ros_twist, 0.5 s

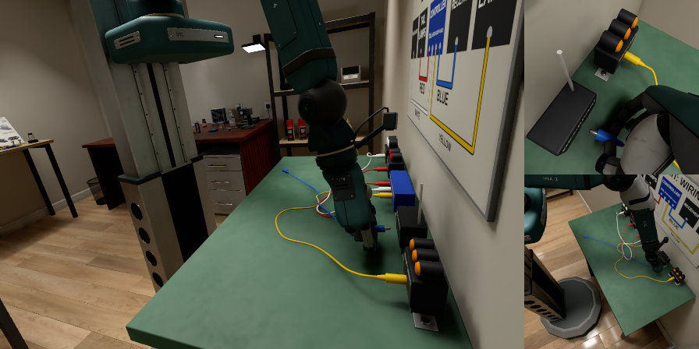R 612 -82 26, 16 55 -82, 22 -83 -52, 0, tips 18 37 106, 20 58 107, 7 45 62. Base. Camera 716 -506 298, -58 75 -33, 81 57 -12

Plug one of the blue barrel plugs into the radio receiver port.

twist: {linear: {x: 0.022, y: 0.012, z: 0.002}, angular: {x: 0.04, y: -0.03, z: -0.12}}
gripper: {position: 0.000}
thumb: {thumb_x: 0.000, thumb_y: 0.000, thumb_z: 0.000}
index: {index_x: 0.000, index_y: 0.000, index_z: 0.000}
middle: {middle_x: 0.000, middle_y: 0.000, middle_z: 0.000}
cmd_vel: {linear: {x: 0.000, y: 0.000}, angular: {z: 0.000}}
